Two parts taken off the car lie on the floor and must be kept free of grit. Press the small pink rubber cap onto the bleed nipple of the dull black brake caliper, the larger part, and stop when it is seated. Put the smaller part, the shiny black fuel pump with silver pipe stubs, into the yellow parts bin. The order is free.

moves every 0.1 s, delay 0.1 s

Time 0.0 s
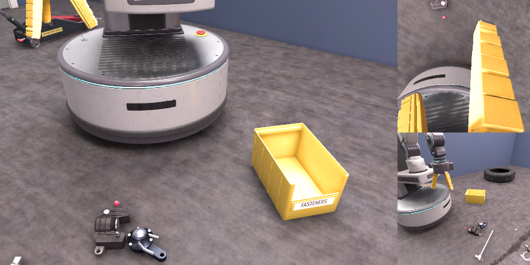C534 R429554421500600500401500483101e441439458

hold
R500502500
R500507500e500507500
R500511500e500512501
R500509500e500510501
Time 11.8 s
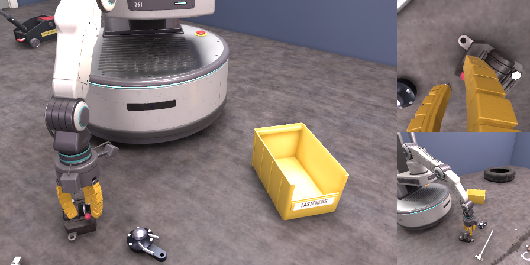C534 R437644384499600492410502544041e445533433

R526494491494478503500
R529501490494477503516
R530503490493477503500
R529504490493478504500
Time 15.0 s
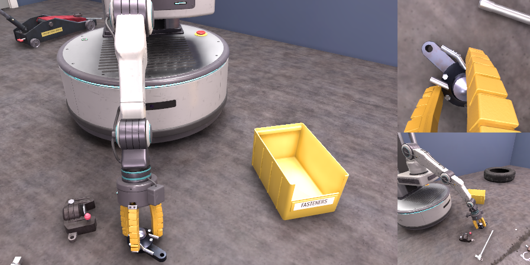C534 R468656374503593464409487460055e464551440

hold
R500501501
R500501507
R499500513501500500500
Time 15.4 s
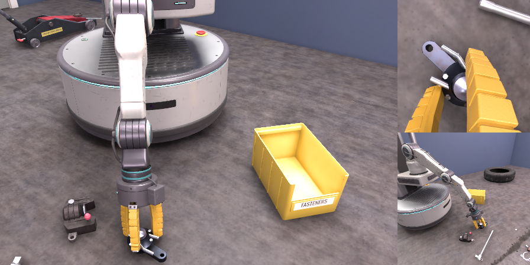C534 R469656374503593463409487460054e464550440

R499500520502500500504
R498500522
R498499521
R498499518
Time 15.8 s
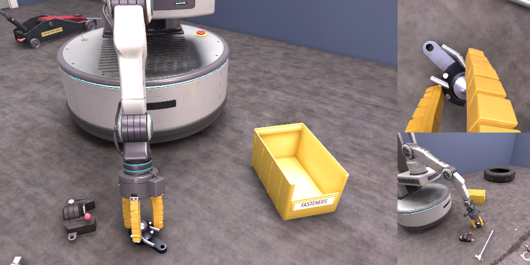C534 R468656381503593463409487460053e464540435

R499499514
R499499511501500500518
R499499506
hold
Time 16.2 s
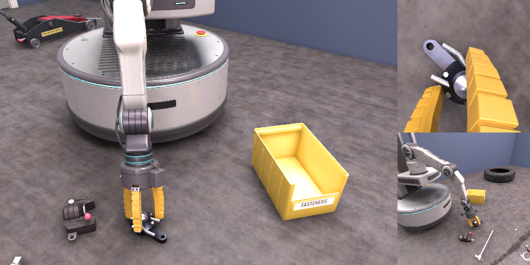C534 R468656387503593464409487460063e464537434

hold
R499500500501500500500
R500501499505500500500
R500503499509500501500
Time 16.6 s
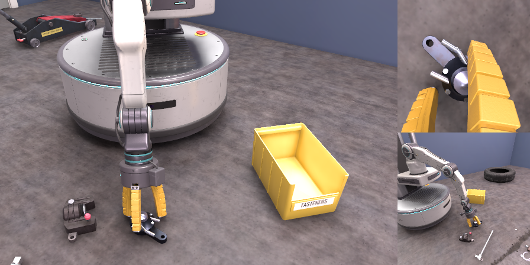C534 R468656387502594466409488460071e464538434

R500503499512500501500
R500503500512500501500
R500502499511500501500
R500503499510500501500
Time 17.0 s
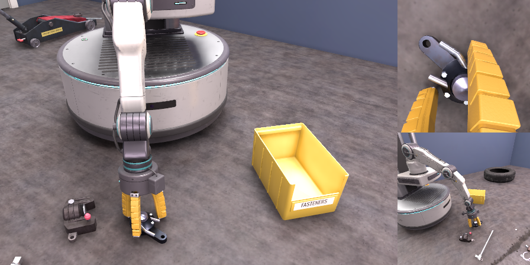C534 R468657387501598480409493459071e464542436

R500502500507500500500
hold
R500500500500500500500
R500500500500500500474
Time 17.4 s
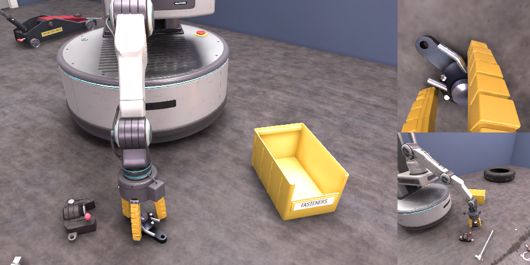C534 R468658387501599490409496458071e464551441

hold
hold
hold
hold
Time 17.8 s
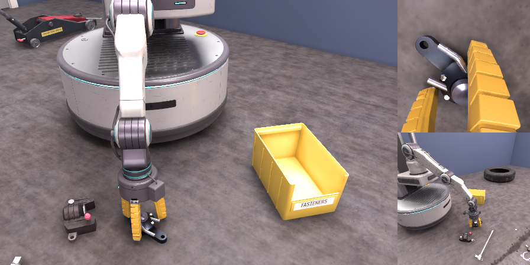C534 R468658387501599490409496458070e464552441

hold
hold
hold
hold
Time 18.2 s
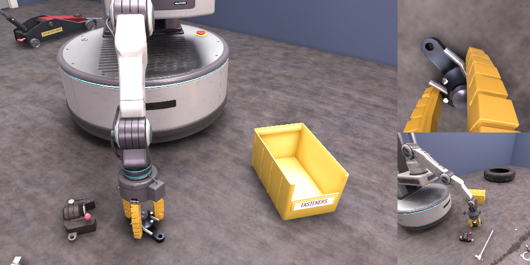C534 R468658387501599490409496458056e464552441

hold
R500490499
R500479499
R503469498499498500500
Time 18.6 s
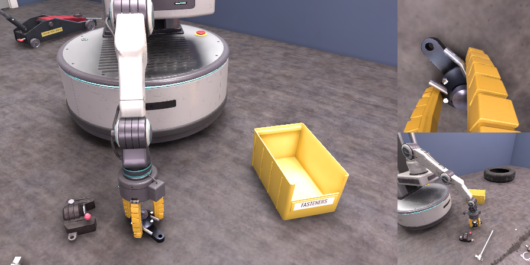C534 R468657387501600490409497458056e464549439

R508461503499494500500
R514456505499489501500
R522460509500482501500
R529469512500475502500
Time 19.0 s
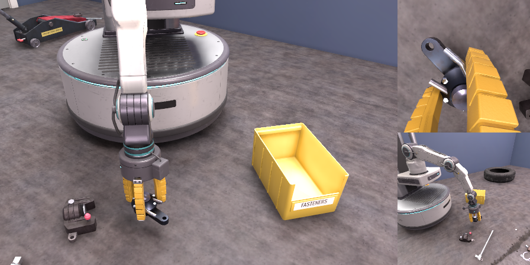C534 R472640388501599488415495447056e469520429

R532474513499473502500
R533477513498473502500
R534479513498472502500
R534479513498472502500
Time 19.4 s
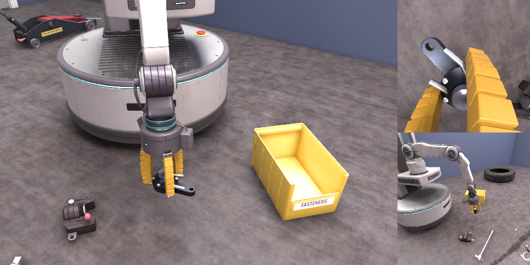C534 R486629394503599487443491418056e479507430

R534478513498473502500
R534479513498473502500
R533479513498473502500
R533480513498473502500
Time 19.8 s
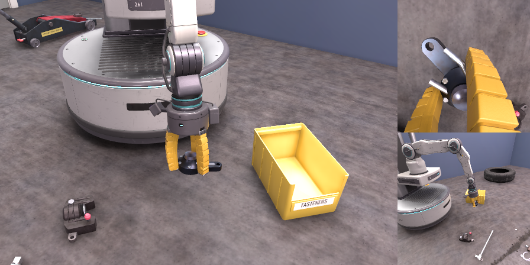C534 R500621399505599485481487403056e489498433

R534483513498473502500
R534487514497473502500
R534490514497473502500
R533493514497473502500
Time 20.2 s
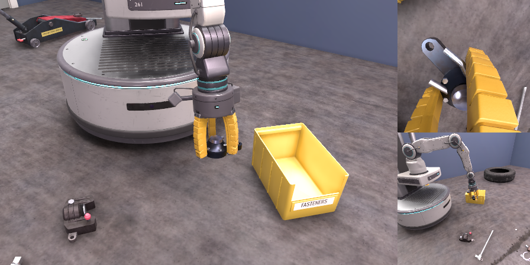C534 R512615404508598484517483403056e496493437

R534495513497473502500
R534498513497473502500
R534499513497473502500
R533500514496473502500
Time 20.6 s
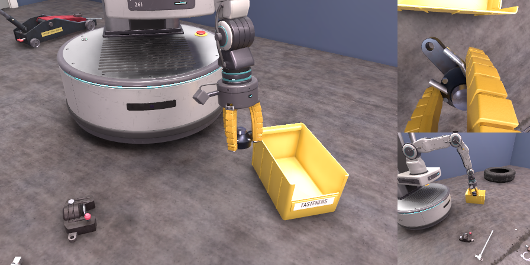C534 R527613410511598484555480419056e505493442

R533499514496473502500
R533500514496474502500
R534499514496474502500
R533499514496473502500
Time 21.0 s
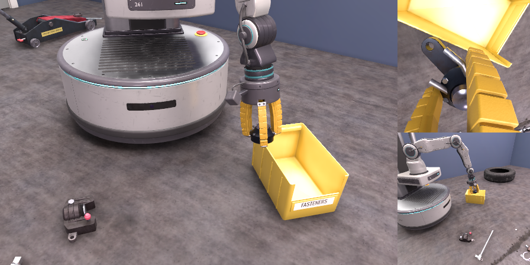C534 R541614415514598483583479448056e513495448

R534499513496473502500
R533500513496474502500
R531500513495475502500
R528499512496477501500
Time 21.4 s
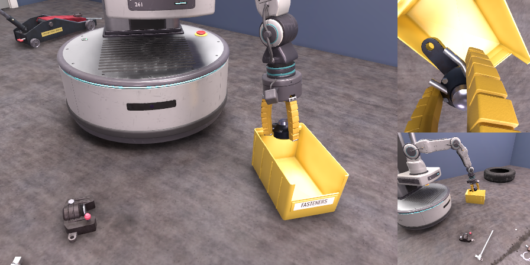C534 R557615422517597484598481491056e522499455

R524498510496481501500
R518499508497485501500
R510499505
R504498502500498500500
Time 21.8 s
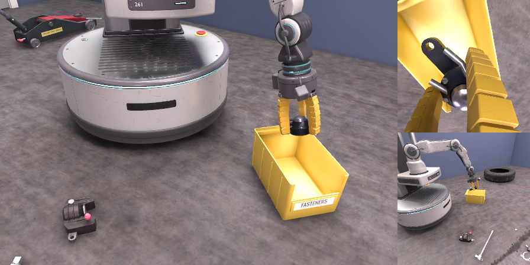C534 R565615425520597484597483517056e524501459

hold
hold
R497510501
R494523503
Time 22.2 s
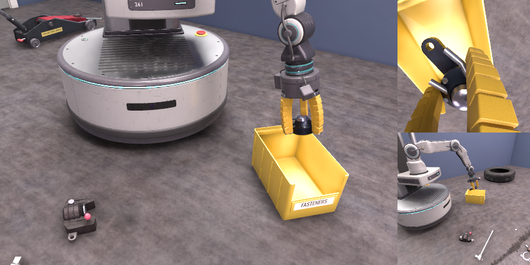C534 R567615426520597484597483519056e525501459

R493534504
R496537502
R498538501
R499536500
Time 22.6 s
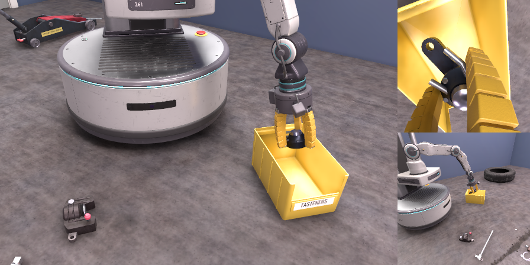C534 R565629427520597484597483518056e524514459

R500531500
R500527500
R500522500
R499519500
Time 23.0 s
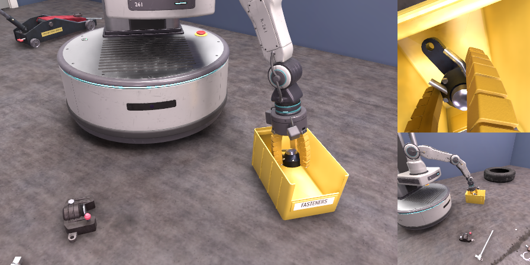C534 R565643427520597484597483518056e522531461

R500514500
R500510500500500499504
R500507500
R500506500500500500507
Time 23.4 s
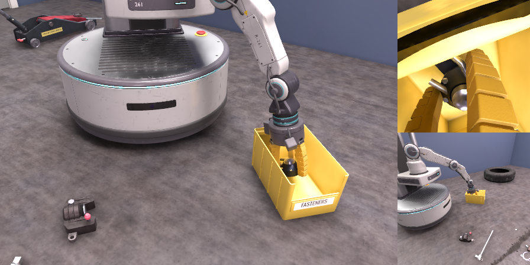C534 R564651427520597484597483518056e519541464

R499506500
R499509500500500500510
R500508499499500499500
R500506499
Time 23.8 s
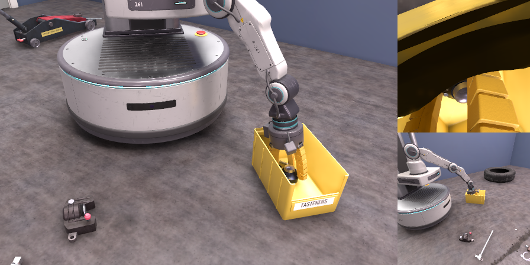C534 R564654427519597484597483518064e516547466

hold
hold
R500499500500500500489
hold
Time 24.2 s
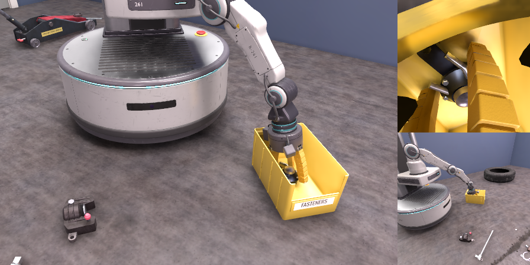C534 R564655427520597484597483519068e514551467

hold
R500500500
hold
hold
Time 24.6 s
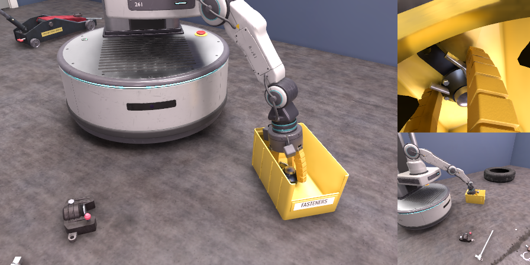C534 R564655427520597484597483518058e514551467

R500500500500500500511
hold
hold
R500499500
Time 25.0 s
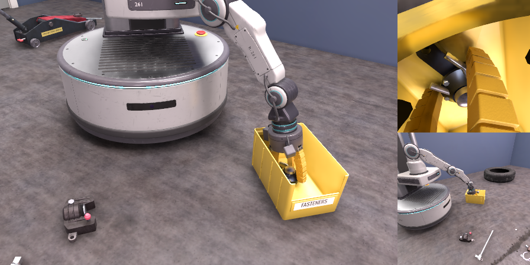C534 R564655427520597484597483518060e514552468

hold
hold
R500498500
R500490500
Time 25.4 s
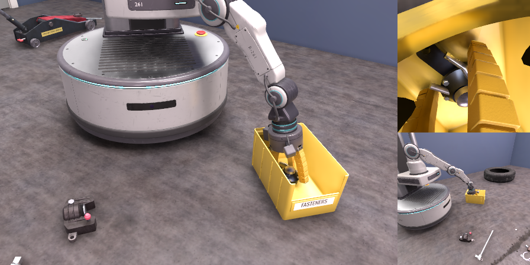C534 R564655427520597484597483518070e514551467

R500480500
R500468500
R499459500
R499453500
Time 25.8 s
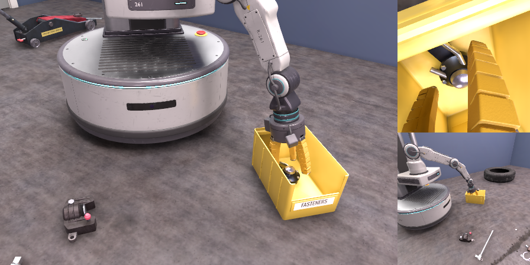C534 R565645427520597484597483519070e520536463

R499452500500500500506
R499452500
R500453500501500501520
R500456500
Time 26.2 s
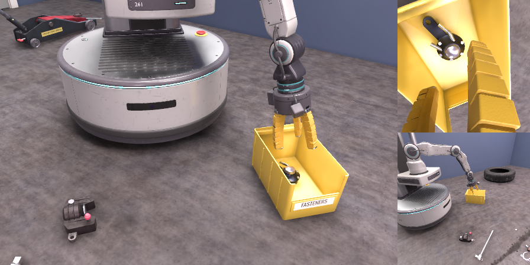C534 R564625427521596483597482519070e525512459

R499460500501500501529
R499466500
R500472500500500500500
R500483500
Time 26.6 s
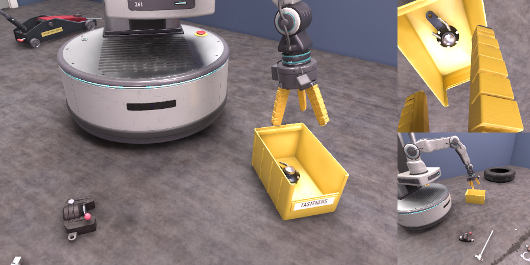C534 R564607427520597484597483518101e524492460

R500493500
hold
hold
hold
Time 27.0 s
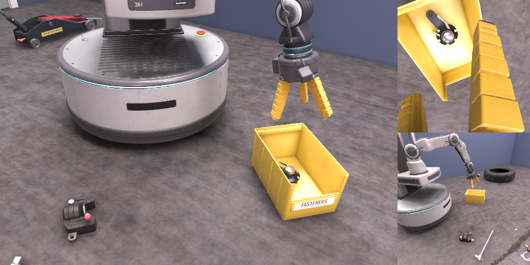C534 R565605427520597484597483519101e524491460

hold
hold
hold
hold
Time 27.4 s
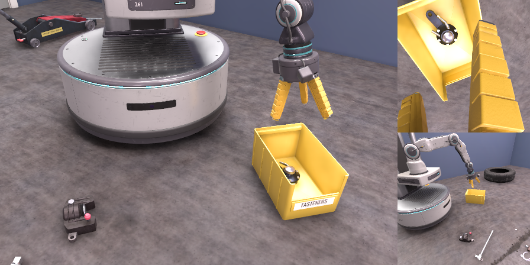C534 R565605427520597484597483519101e524491460

hold
hold
hold
hold
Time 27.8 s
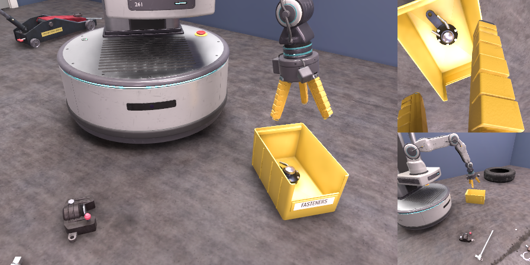C534 R565605427520597484597483519101e524491460

done
